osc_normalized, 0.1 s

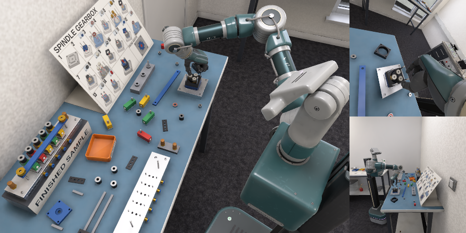R 514 -286 115, -1 1 -100, -49 -87 -1, 15, tips 15 26 125, 15 67 125, 6 44 74, -10 40 66, -21 39 59. Base. Camera 86 461 915, 35 -50 -79, -81 -58 0

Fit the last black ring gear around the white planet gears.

[0.000, 0.000, 0.000, 0.000, 0.000, 0.000, 0.71, 0.000, 0.000, 0.000, 0.000, 0.000, 0.000, 0.000, 0.000, 0.000, 0.000, 0.000, 0.000, 0.000, 0.000, 0.000, 0.000, 0.000, 0.000]
